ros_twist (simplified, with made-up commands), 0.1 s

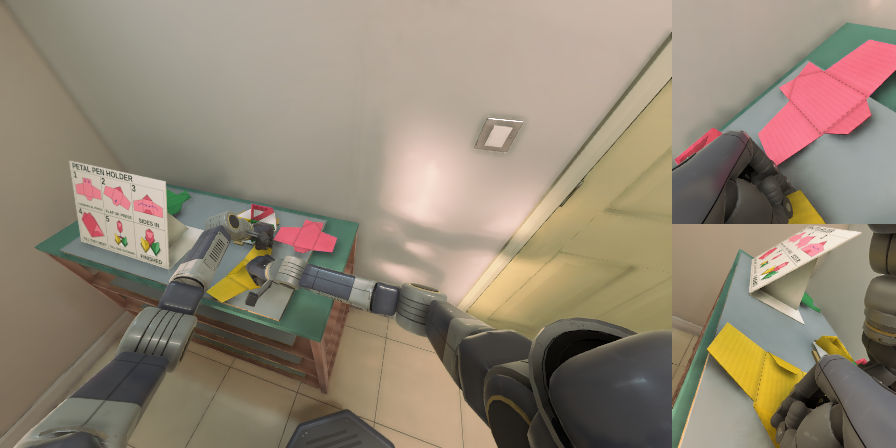R 559 130 27, 15 21 -97, 77 59 25, 0, tips 21 44 81, 18 45 123, 6 43 74, -10 40 66, -22 39 59. L 696 91 29, -3 -3 -100, -82 57 1, 0, tips 21 -44 80, 17 -49 125, 6 -43 75, -10 -40 66, -22 -39 59. Base. Camera 113 -19 676, 70 -17 -70, -23 -97 0

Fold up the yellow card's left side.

right_twist: {linear: {x: 0.000, y: 0.000, z: 0.000}, angular: {x: 0.00, y: 0.00, z: 0.00}}
right_gripper: {position: 0.000}
right_thumb: {thumb_x: 0.000, thumb_y: 0.000, thumb_z: 0.000}
right_index: {index_x: 0.000, index_y: 0.000, index_z: 0.000}
right_middle: {middle_x: 0.000, middle_y: 0.000, middle_z: 0.000}
right_ring: {ring_x: 0.000, ring_y: 0.000, ring_z: 0.000}
right_little: {little_x: 0.000, little_y: 0.000, little_z: 0.000}
left_twist: {linear: {x: -0.045, y: 0.081, z: 0.099}, angular: {x: 0.00, y: 0.00, z: 0.00}}
left_gripper: {position: 0.000}
left_thumb: {thumb_x: 0.000, thumb_y: 0.000, thumb_z: 0.000}
left_index: {index_x: 0.000, index_y: 0.000, index_z: 0.000}
left_middle: {middle_x: 0.000, middle_y: 0.000, middle_z: 0.000}
left_ring: {ring_x: 0.000, ring_y: 0.000, ring_z: 0.000}
left_little: {little_x: 0.000, little_y: 0.000, little_z: 0.000}
cmd_vel: {linear: {x: 0.000, y: 0.000}, angular: {z: 0.00}}
